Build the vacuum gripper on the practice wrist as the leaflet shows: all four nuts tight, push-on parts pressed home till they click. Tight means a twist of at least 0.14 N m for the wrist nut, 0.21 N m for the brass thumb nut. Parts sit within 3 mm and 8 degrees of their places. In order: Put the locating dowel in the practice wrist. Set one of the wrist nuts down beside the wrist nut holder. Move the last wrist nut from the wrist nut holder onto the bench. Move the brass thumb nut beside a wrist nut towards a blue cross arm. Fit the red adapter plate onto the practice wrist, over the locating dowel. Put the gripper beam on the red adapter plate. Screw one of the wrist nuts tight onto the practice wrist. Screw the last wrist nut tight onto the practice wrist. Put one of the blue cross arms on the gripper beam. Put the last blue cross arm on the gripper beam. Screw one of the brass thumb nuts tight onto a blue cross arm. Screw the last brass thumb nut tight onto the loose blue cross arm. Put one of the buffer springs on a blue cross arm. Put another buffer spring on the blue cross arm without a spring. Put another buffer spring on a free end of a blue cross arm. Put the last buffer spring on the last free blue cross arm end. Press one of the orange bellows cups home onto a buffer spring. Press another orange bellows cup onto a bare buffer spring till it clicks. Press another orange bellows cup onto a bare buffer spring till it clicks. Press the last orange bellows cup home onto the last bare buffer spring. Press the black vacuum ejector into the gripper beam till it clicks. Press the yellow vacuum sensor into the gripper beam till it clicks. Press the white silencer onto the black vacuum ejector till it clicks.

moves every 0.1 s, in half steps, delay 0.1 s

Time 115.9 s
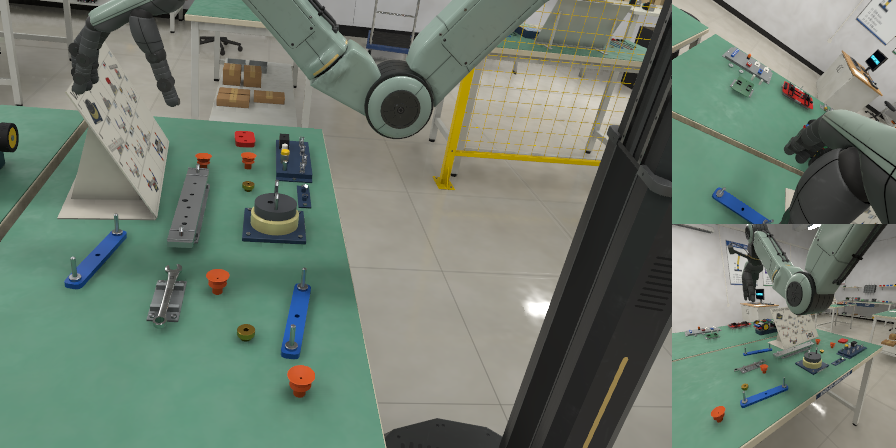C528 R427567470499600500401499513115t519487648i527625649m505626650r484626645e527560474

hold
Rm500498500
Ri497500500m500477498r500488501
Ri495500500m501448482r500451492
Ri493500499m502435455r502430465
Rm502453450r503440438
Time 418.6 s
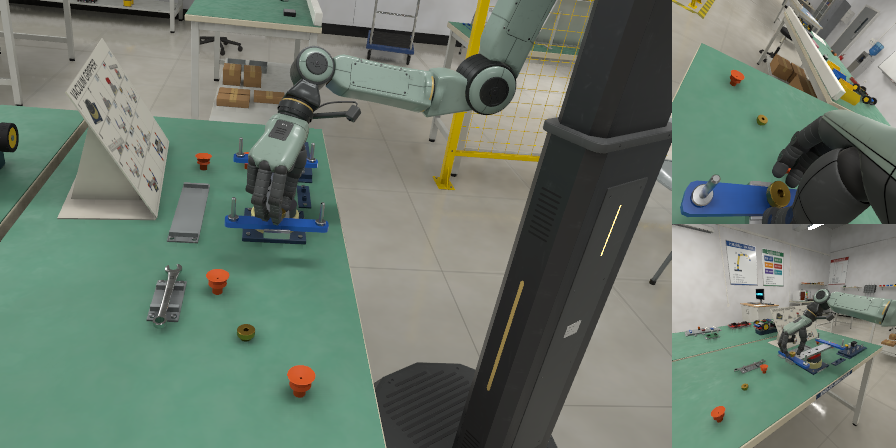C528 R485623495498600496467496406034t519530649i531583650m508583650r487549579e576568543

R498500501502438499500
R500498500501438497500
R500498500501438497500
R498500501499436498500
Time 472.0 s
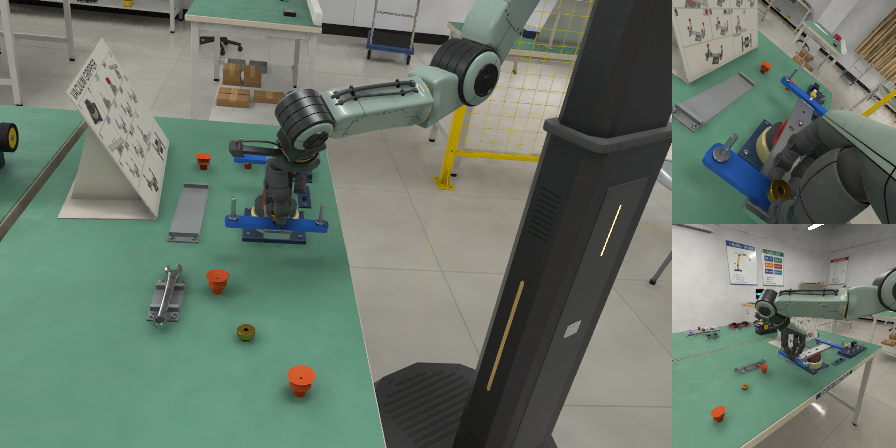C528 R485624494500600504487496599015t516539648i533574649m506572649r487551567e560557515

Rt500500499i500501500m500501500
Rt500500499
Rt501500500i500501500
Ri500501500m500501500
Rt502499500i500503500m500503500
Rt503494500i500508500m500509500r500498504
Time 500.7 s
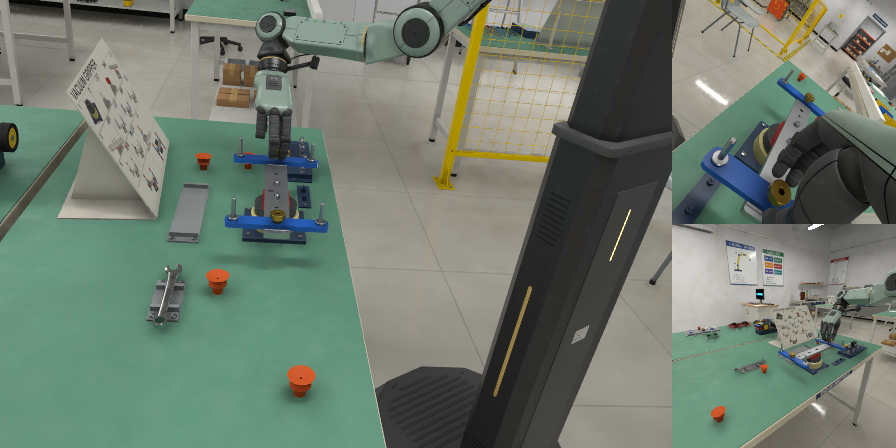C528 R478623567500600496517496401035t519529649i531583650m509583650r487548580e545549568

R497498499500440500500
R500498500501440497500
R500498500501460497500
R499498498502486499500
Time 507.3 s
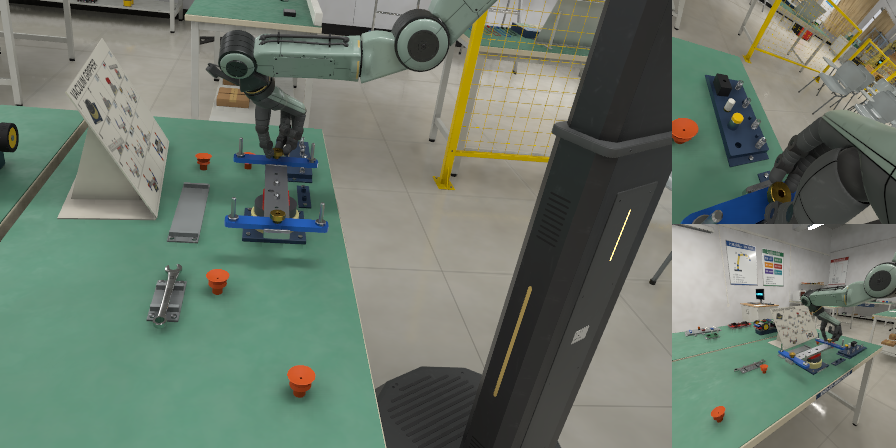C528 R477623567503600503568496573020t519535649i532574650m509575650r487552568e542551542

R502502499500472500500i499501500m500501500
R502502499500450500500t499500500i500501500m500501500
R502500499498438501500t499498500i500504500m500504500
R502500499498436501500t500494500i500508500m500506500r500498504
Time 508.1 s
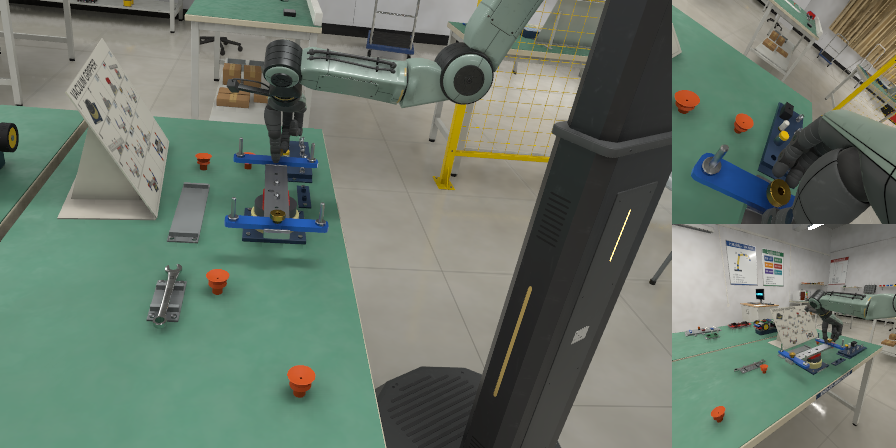C528 R478624567501600504500496600035t519529649i531583650m509583650r487550574e565564541

R500498500501436502500r500499505
R501498502501436502500
R501498502499436503500
R500498500499438503500
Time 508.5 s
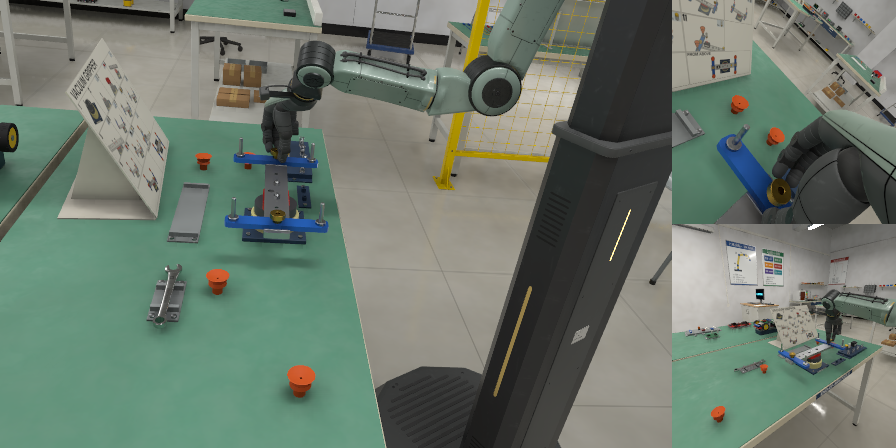C528 R478624567500600503453497588034t519529649i531583650m509583650r487549580e580568543

R498498501499438503500
R499498503499438503500
R499498503500442504500
R500498500500446504500
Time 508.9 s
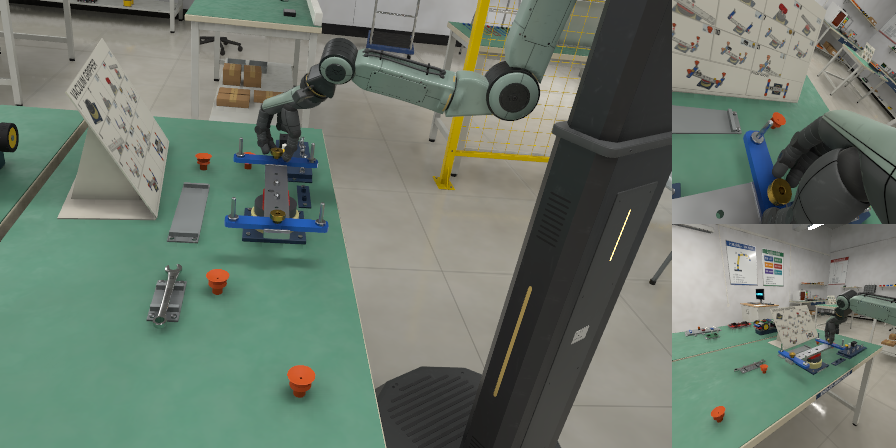C528 R478624567498600502415497553034t519529649i531583650m509583650r487549580e593570545

R498496501499448503500
R499498503498448501500
R499496503498450501500
R499496503499450503500
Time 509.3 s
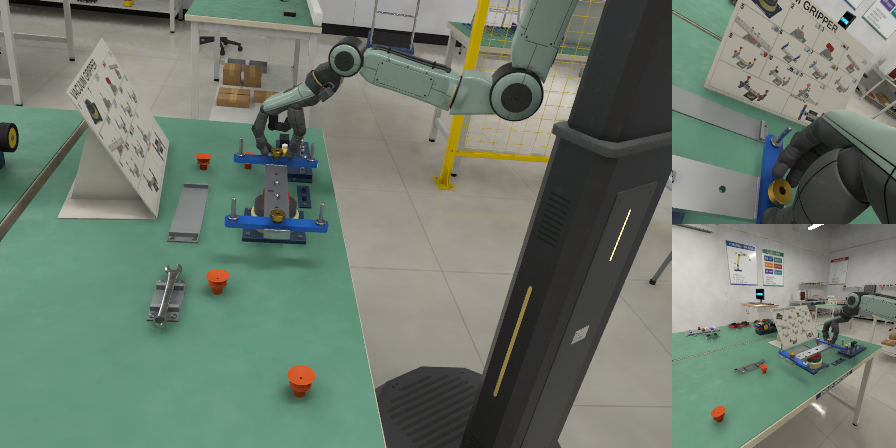C528 R478624567497600501401497517034t519529649i531583650m509583650r487549580e594570546

R498498501499450503500
R500500500498448501500
R499498503498446501500
R499498503500444500500
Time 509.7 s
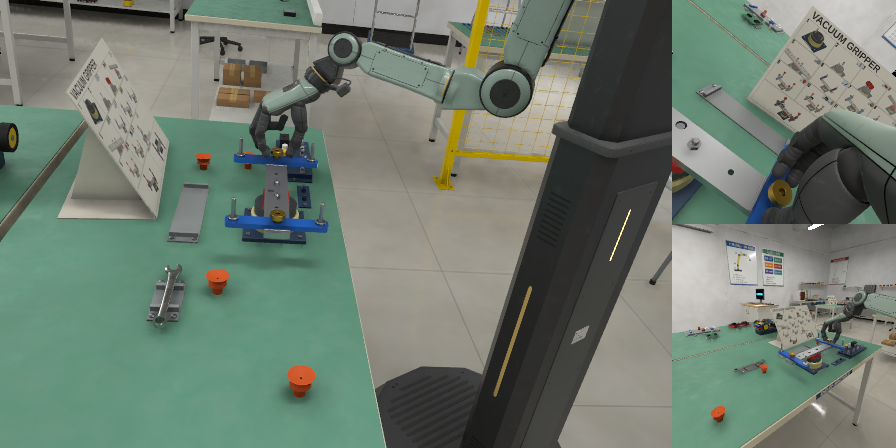C528 R478624567496600499403496477034t519529649i531583650m509583650r487549580e589570549

R499498503500440500500
R499498503499438498500
R498498501499438498500
R498500501499438498500
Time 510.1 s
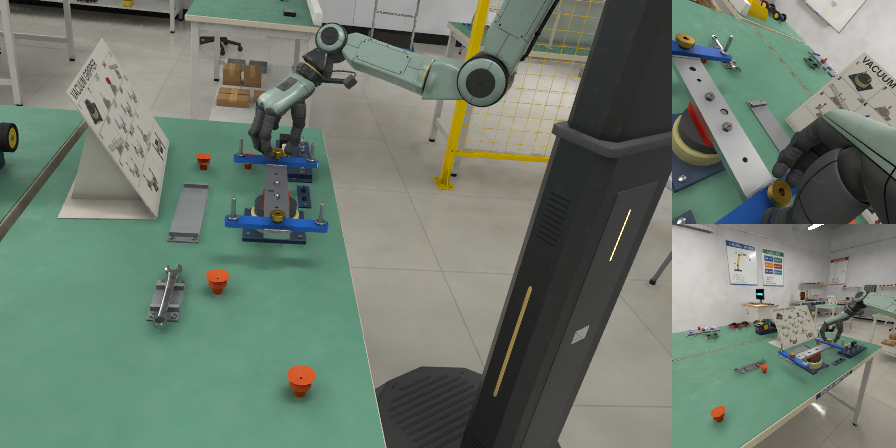C528 R478623567497600498424496435034t519529649i531583650m509583650r487549580e577567556

R499500503499438498500
R498498504500438500500
R498498501500438500500
R498498501499438498500
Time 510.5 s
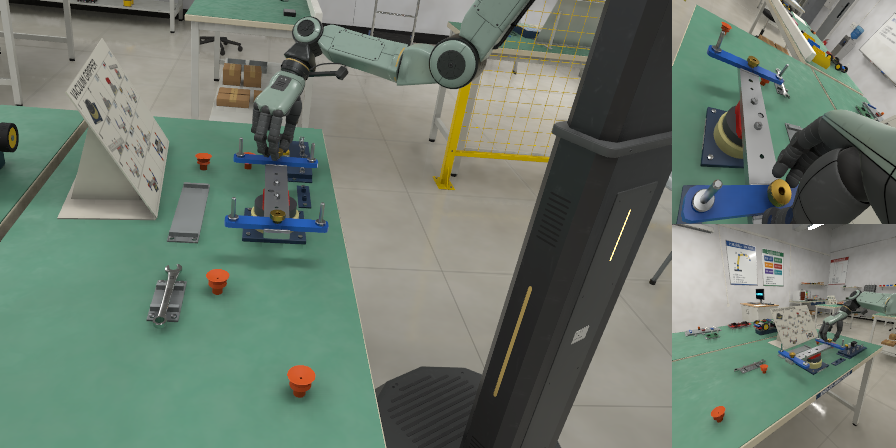C528 R478624567497600497458496410034t519529649i531583650m509583650r487549580e567562561

R498498501499438498500
R498498501501438497500
R497500499501438497500
R497498499502438499500
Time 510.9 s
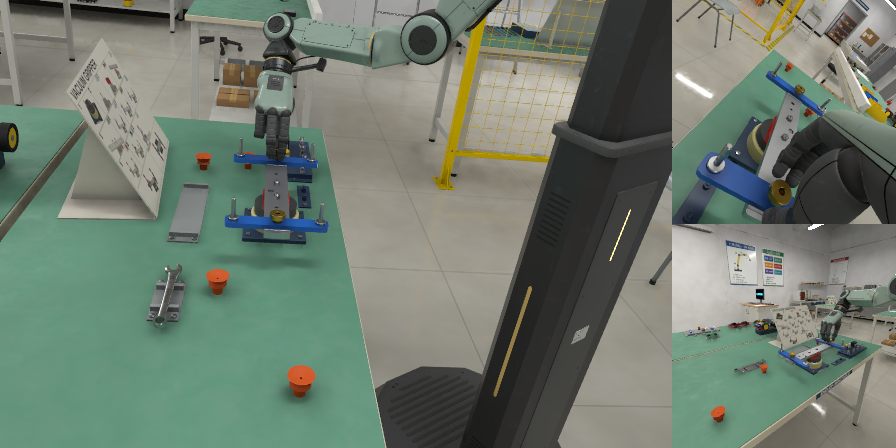C528 R477624567500600496510496401034t519529649i531583650m509583650r487549580e547550568

R499498498502438499500
R499498498502438499500
R499498498500438500500
R500498500500448500500
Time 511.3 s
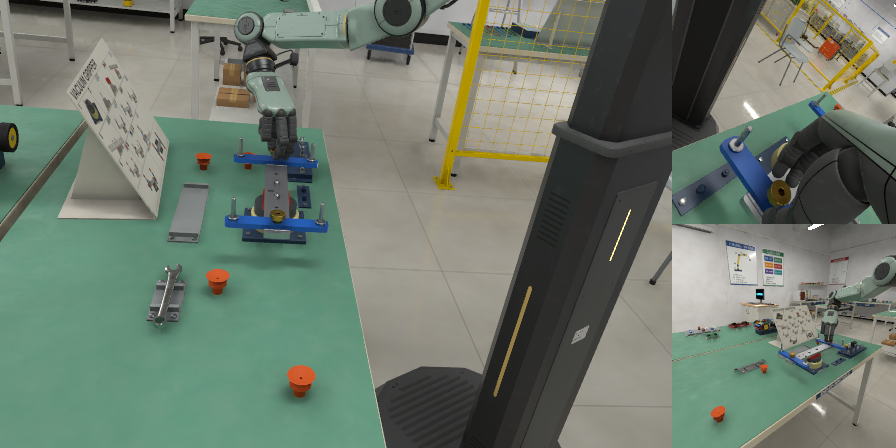C528 R477624567501600496555496417034t519529649i531583650m509583650r487549580e532538567

R500498500502472499500
hold
hold
hold
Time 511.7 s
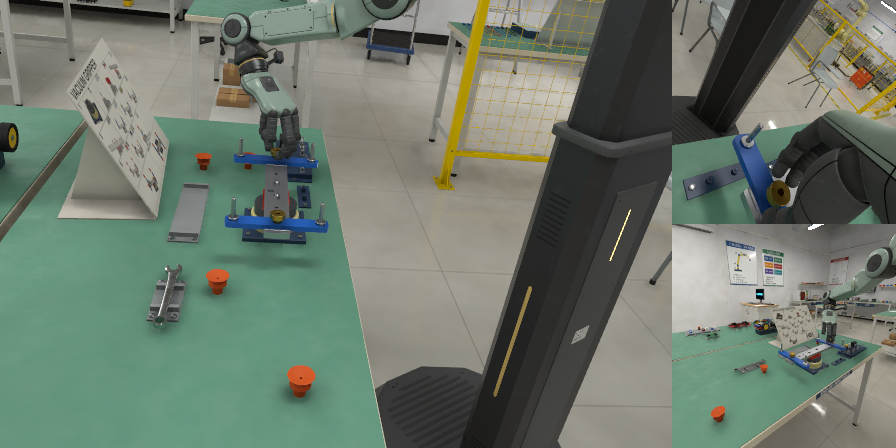C528 R477623567502600497565496424034t519529649i531583650m509583650r487549580e528534566

hold
Rt500502500i500499500m500499500
Rt500505500i500495500m500496500
Rt500505500i500495500m500495500
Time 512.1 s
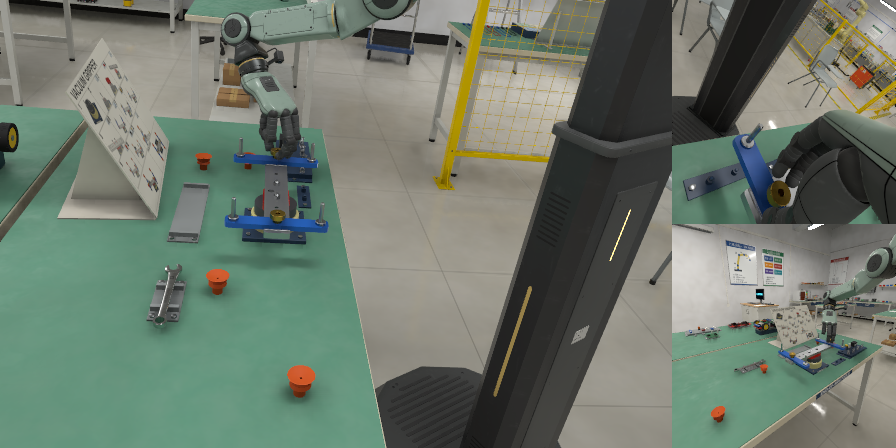C528 R477623567502600497565496424033t519530649i531582650m509582650r487549580e528534566

Rt500505500i500495500m500495500
Rt500505500i500494500m500495500
Rm500495500
Rt500502500i500499500m500499500
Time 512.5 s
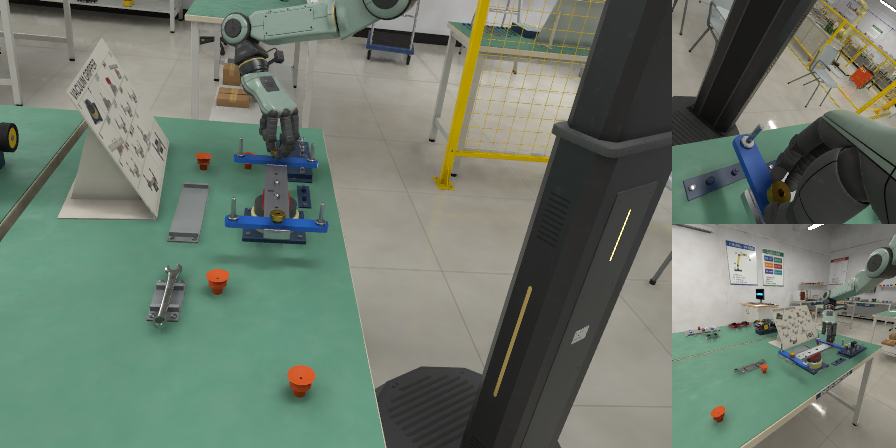C528 R477623567502600497565496424022t519535649i531576650m509577650r487549580e528534566

Rt501509497i499496498m499496498r500500498
Rt501516495i499493497m499493497r500500496
Rt502520494i498491497m499491496
R500500500500502500500r500500496
R500500500500522500500i498490497r500500497
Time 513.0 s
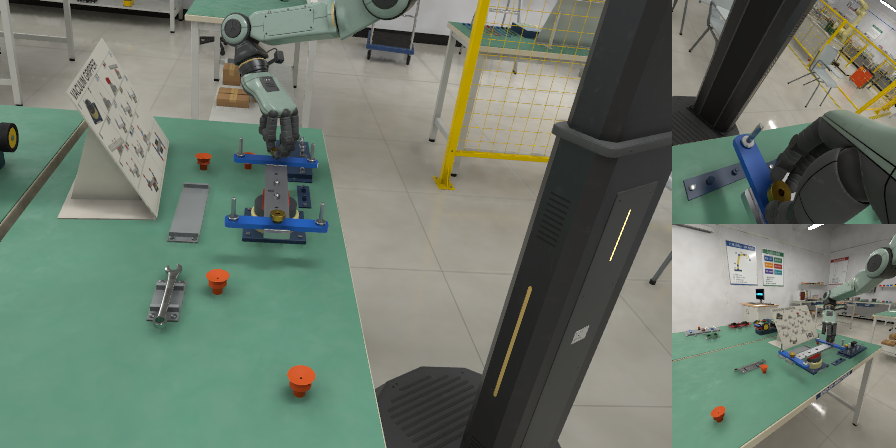C528 R477623567502600497565496424019t519537648i531575650m508576650r487549576e528534566

R501500502500548500500r500500497
R501500502500560500500r500501497
R501500502500562500500
R503500501500562500500r500501497
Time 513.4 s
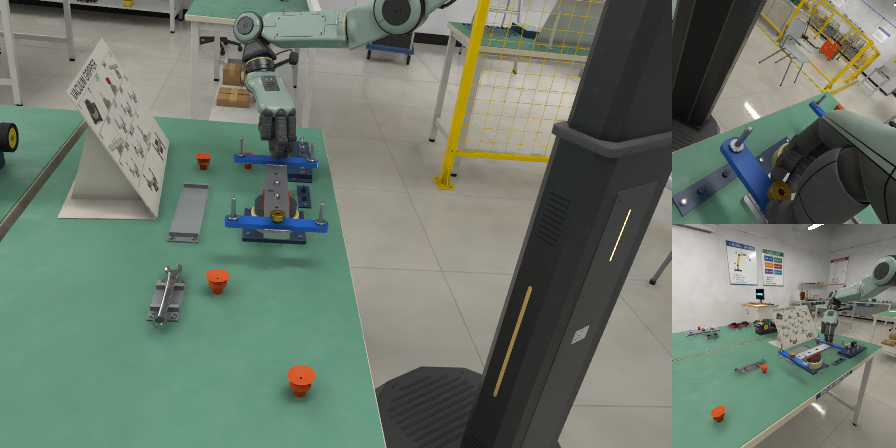C528 R477623567502600497540496408019t519538648i531575650m508575649r487549572e537543568

R502500499500562500500
R501500502498562501500r500501497
R503500501498562501500
R502500499501562502500
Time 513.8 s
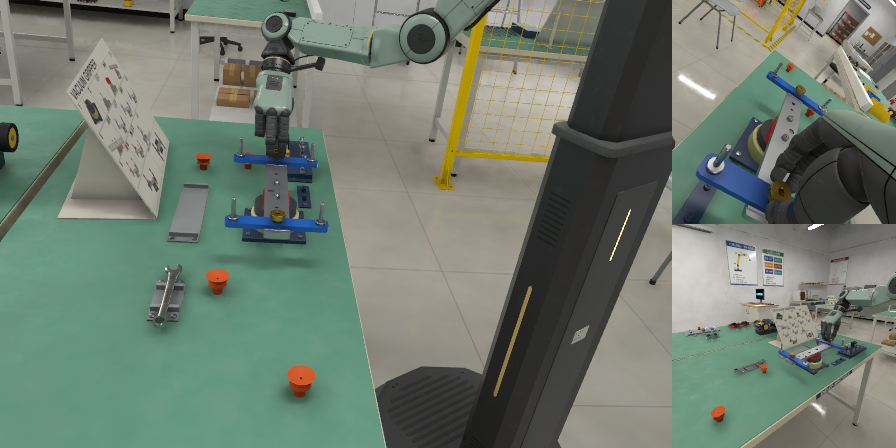C528 R478623567500600496493496400019t519538648i531575650m508575649r487550569e552554566

R500500500501562502500r500501499
R500500500500562500500
R500502500500562500500
R500502500501562502500
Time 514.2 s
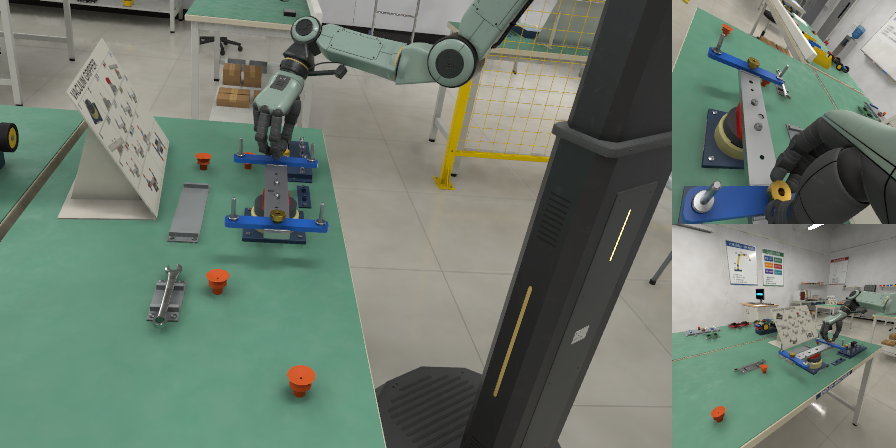C528 R478623567499600497447496415019t519538649i531575650m508575649r487552568e567563561

R502502499501562502500
R500502500500562500500
R500502500500562500500
R500502500501560502500
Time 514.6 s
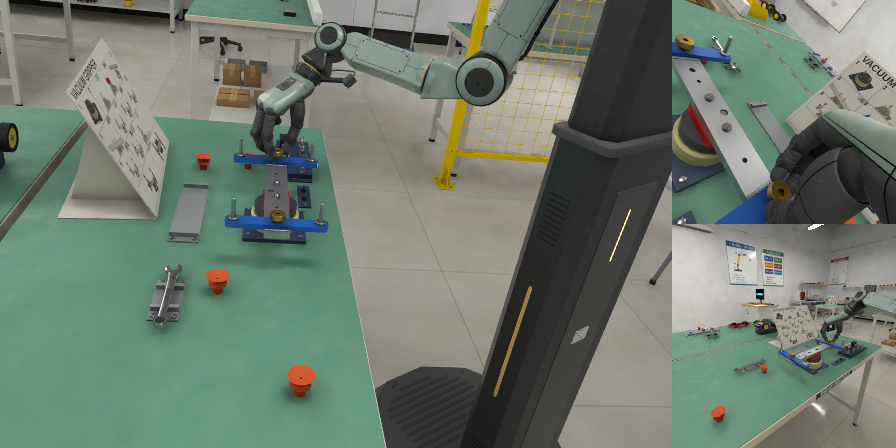C528 R478623567497600497414496449019t519538649i531575650m508575649r487552567e581568553

R500502500501558502500
R500502500502556499500
R499502498502552499500
R500504500500550500500
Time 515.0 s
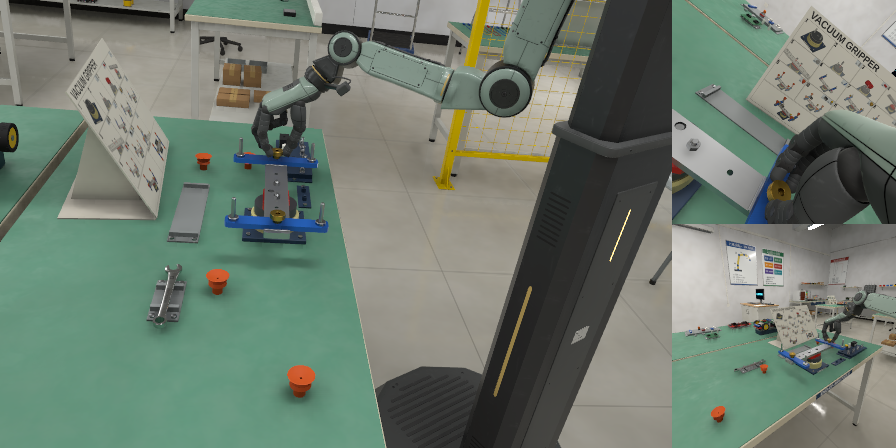C528 R478623567496600500400496497019t520537649i531575650m508575649r487552567e592570547

R500504500500550500500
R500504500502550499500
R500504500502550499500t500518494
R500504500500550500500
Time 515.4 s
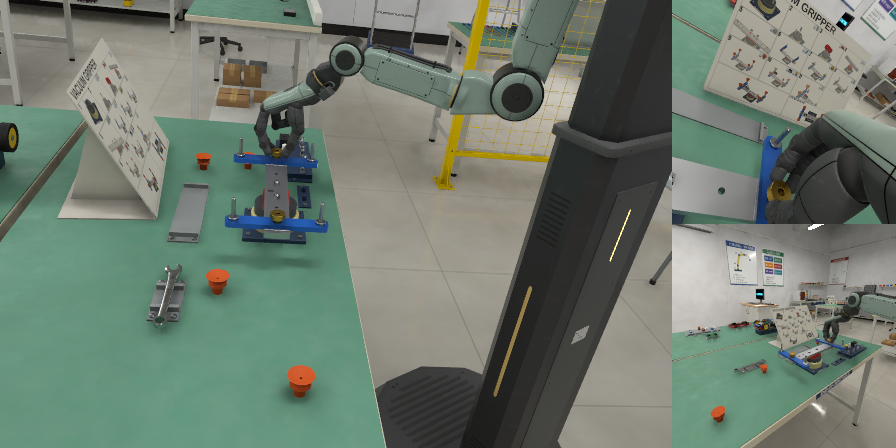C528 R478623567496600501406496535019t520537649i531575650m508575649r487552567e594570545

R500504500500550500500
R501504502501554497500
R501504502501558497500
R500504500501562497500
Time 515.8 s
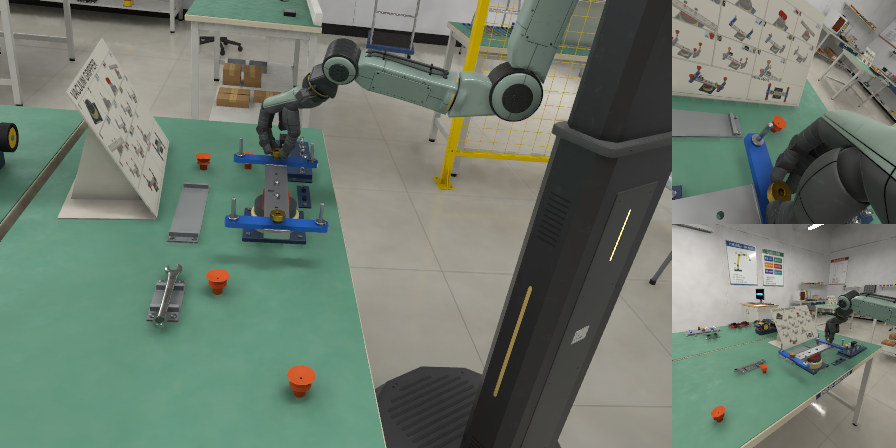C528 R478623567496600502424496565019t519537648i531575650m508575649r487552567e592570544

R501504502501564497500
R501504502501562497500
R501504502501562497500
R501502502498562497500
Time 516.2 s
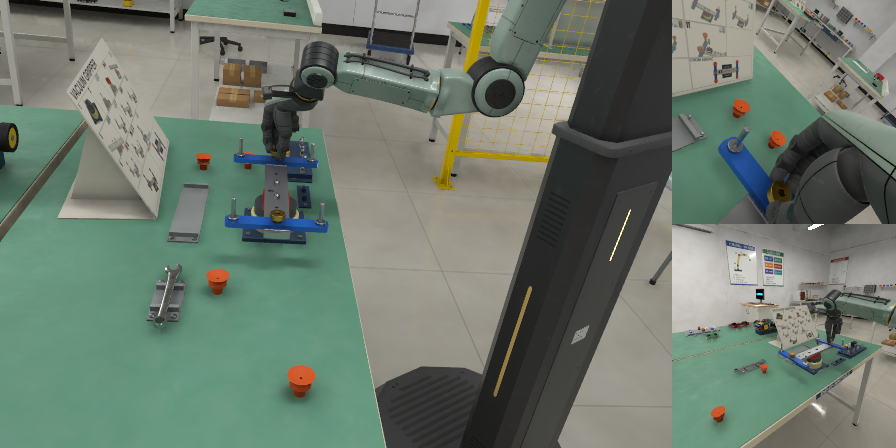C528 R478623566497600504462495592019t518537648i531575650m508575649r487552567e580568542

R501502502498564497500
R501502502500564496500
R501502502500562496500
R501502502499562498500t503519495m500493498
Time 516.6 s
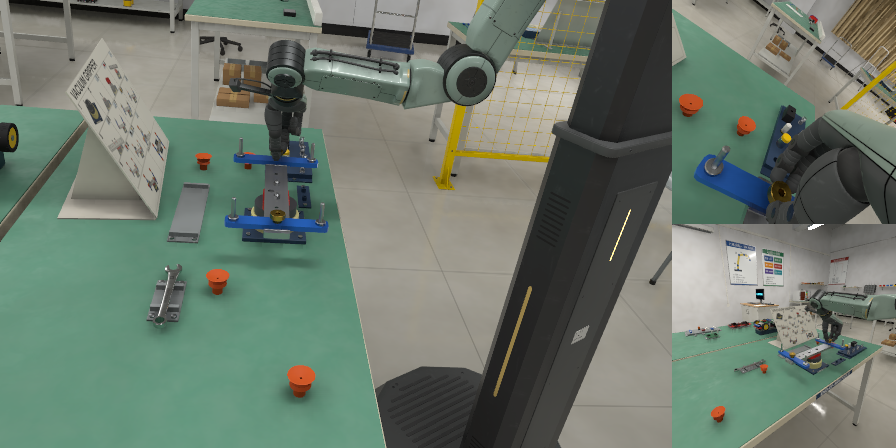C528 R477623567500600504516496599019t518537648i531574650m508575649r487552567e560561540

R503502501499562498500
R501502502498562497500
R501502502498558497500
R503500501498536497500
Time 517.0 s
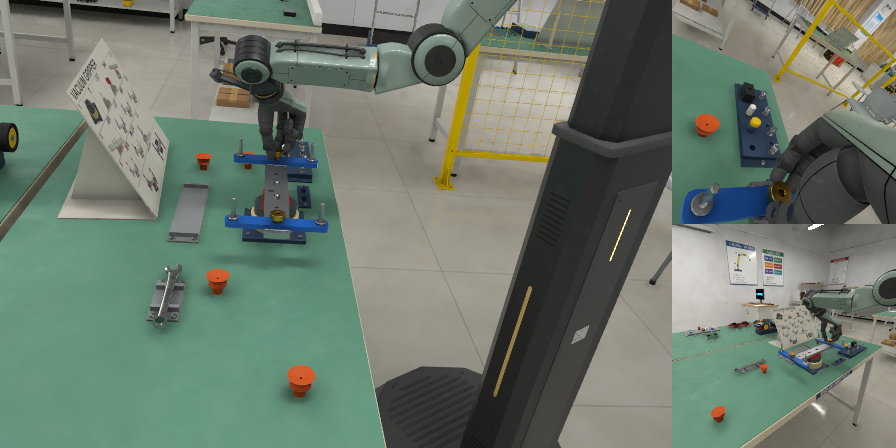C528 R477623567501600504559496581019t518537649i531574650m508575649r487552567e545552541

hold
R503502501497502499500
hold
Rt503515496i499493498m500495498
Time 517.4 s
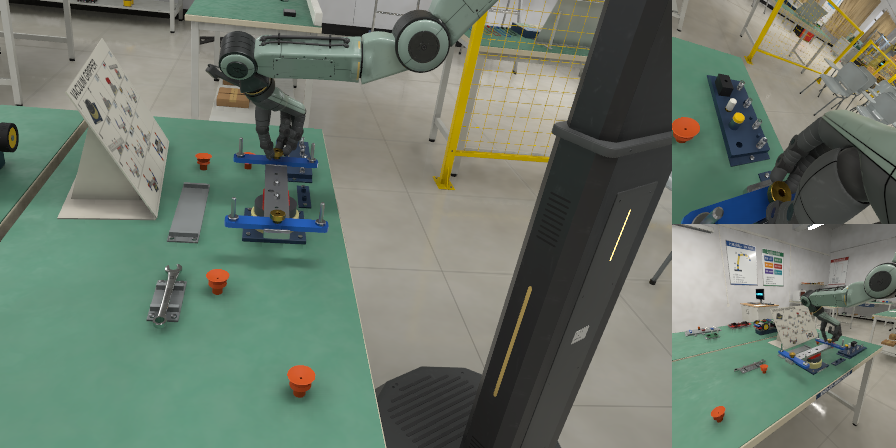C528 R477623567502600503567496574019t518537649i531574650m508575650r487552567e543551542

Rt501505499i500498500m500498500
Rt499500500i500501500m500501500
Rt500499500
R502502499500494500500i500501500m500501500
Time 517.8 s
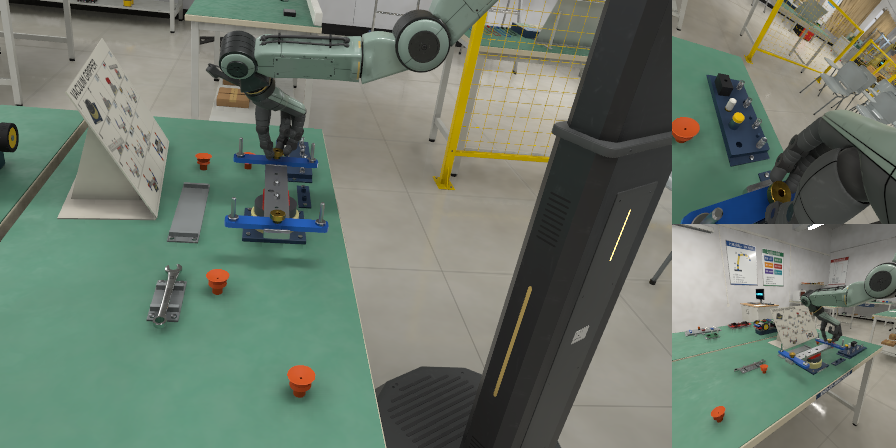C528 R477623567502600503567496574021t518535649i531575650m508576650r487552567e543551542

R502502499500472500500t500500499i500501500m500501500
R502502499500450500500t500498500i500503500m500504500
R502500499500440500500t500494500i500506500m500507500r500499503
R503500501500438500500t501494500i500506500m500505500r500499506
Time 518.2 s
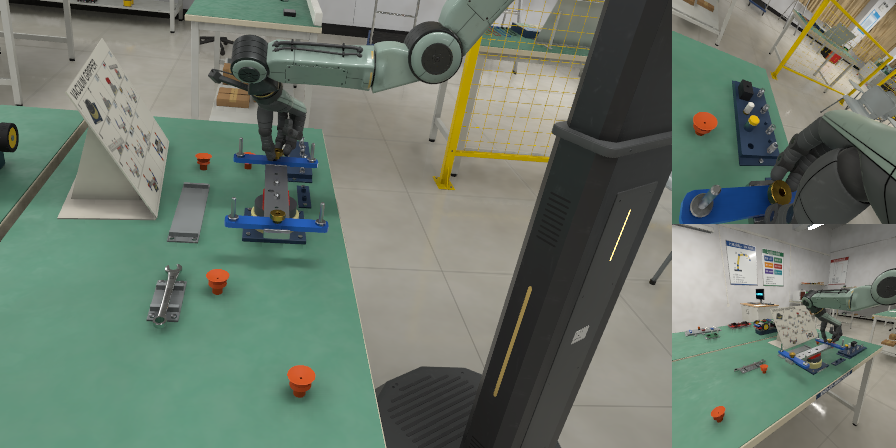C528 R477624567502600504546496589026t518533649i531578650m508578650r487552568e549555541

R503500501501438502500t501497500i500503500r500499506
R502500499499438503500i500501500r500499507
R499500498499436503500r500499506
R500500500501436502500r500498505
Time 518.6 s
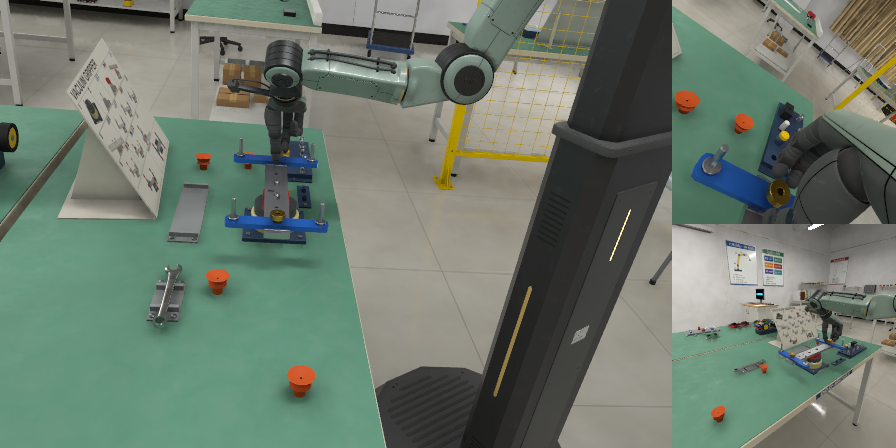C528 R478624567500600504500496600034t519529649i531582650m508582650r487550576e565564541

R503500501501438502500
R501500502499438503500
R500500500498436501500
R500500500498436501500
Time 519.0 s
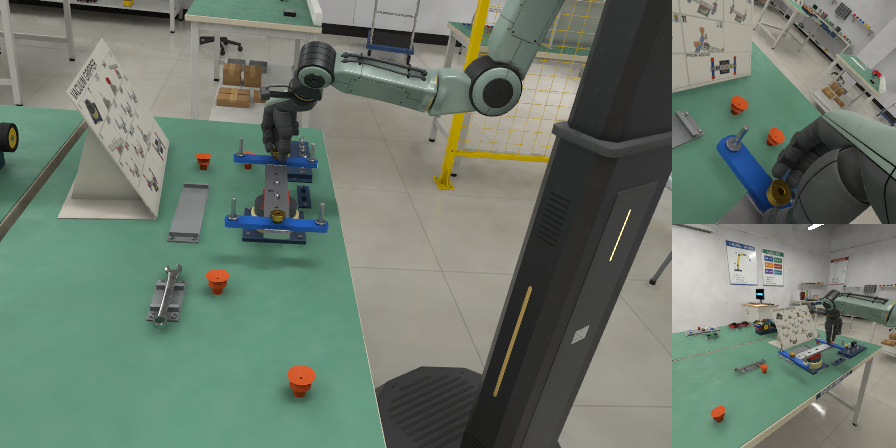C528 R478624567499600503448497585034t519529649i531582650m508582650r487548579e584569543

R500500500499438503500
R501500502499440503500
R499498503499444503500
R498498501499448503500
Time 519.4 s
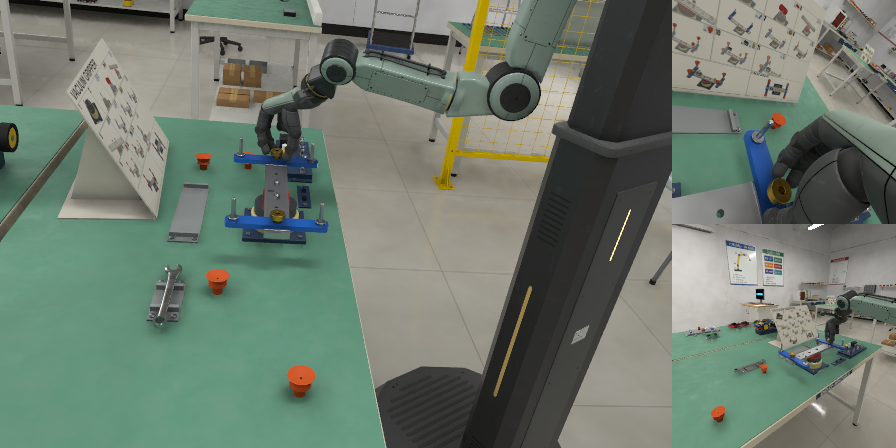C528 R478624567498600503418497558034t519529649i531582650m508582650r487548579e592570544

R498498501499450503500
R501500502498450501500
R501498502498450501500
R498498501498450501500
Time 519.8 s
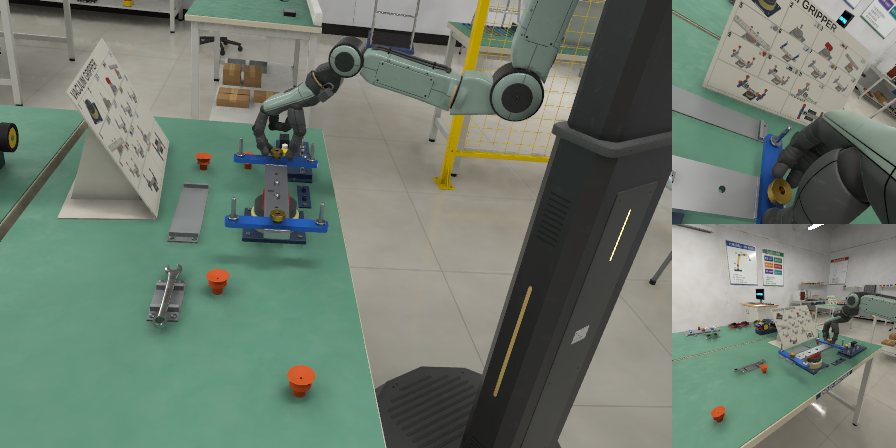C528 R478624567497600501402496517034t519529649i531582650m508582650r487548579e594570546

R498500501498450501500
R499500503498450501500
R499498503498446501500
R499498503498444501500
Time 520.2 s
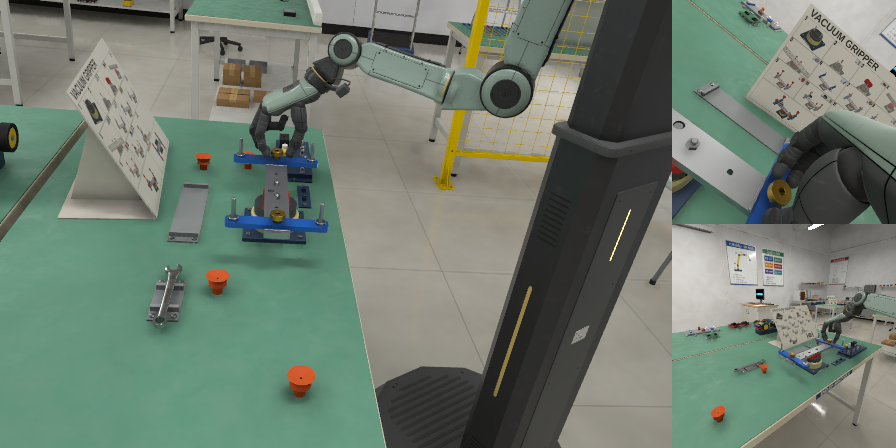C528 R478624567496600500403496478034t519529649i531582650m508582650r487548579e589570549

R498498501498440501500
R498500501499438498500
R499500503499438498500
R499500503499438498500
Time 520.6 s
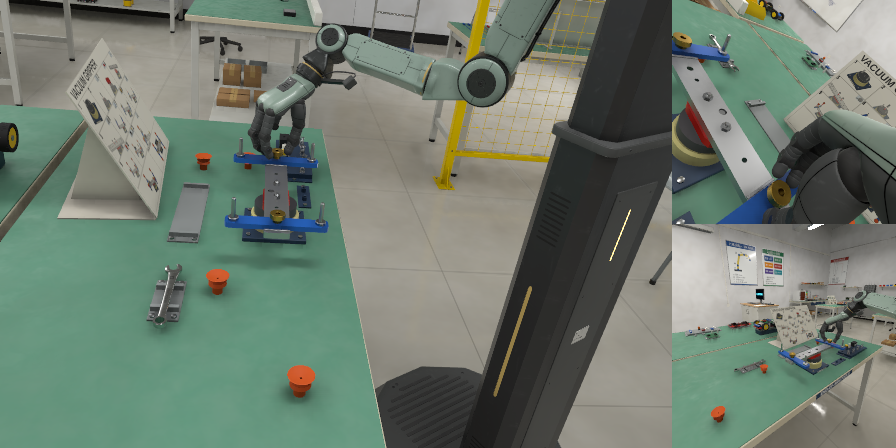C528 R478624567496600498423496436034t519529649i531582650m508582650r487548579e578567556

R498498501499438498500
R498498501499438498500
R501498502499438498500
R500498500499438498500
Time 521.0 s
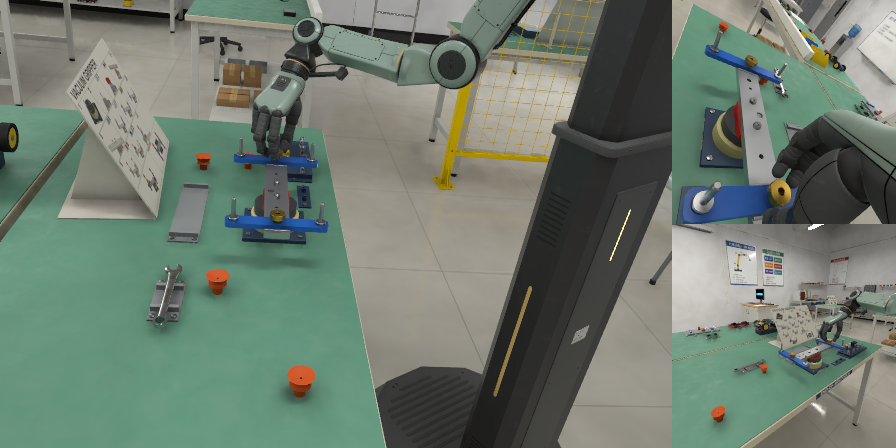C528 R478624567498600496456496410034t519529649i531582650m508582650r487548579e567562561

R498498501502438499500
R498498501502438499500
R499500498501438497500
R497500499501438497500
